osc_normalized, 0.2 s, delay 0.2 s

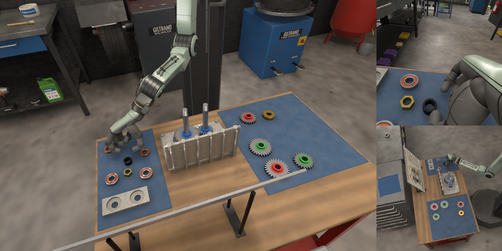R 659 -132 42, 44 14 -89, 27 -96 -2, 25, tips 22 26 129, 22 87 131, 8 53 89, -13 48 79. Base. Camera 1082 242 666, -68 -20 -70, -23 97 -6

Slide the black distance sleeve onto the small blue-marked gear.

[0.000, 0.000, 0.000, 0.000, 0.000, 0.000, 0.57, 0.000, 0.000, 0.000, 0.000, 0.000, 0.000, 0.000, 0.000, 0.000, 0.000, 0.000, 0.000, 0.000, 0.000, 0.000]
